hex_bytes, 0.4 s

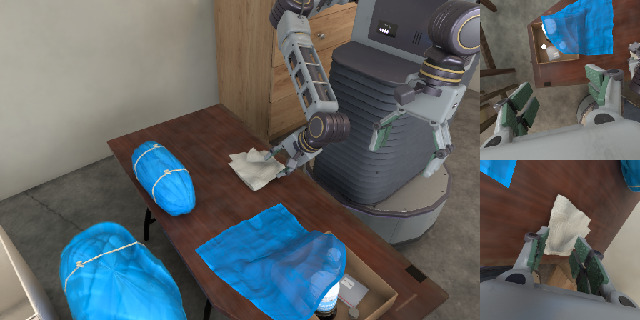R 111 646 777, -41 81 42, -57 -59 57, 49. L 306 409 510, -15 98 -14, -68 0 73, 92. Camera 724, 0 63 77, 100 0 0

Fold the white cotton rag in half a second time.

84495F7A8A5990955E6B78007FF8008008008002D3
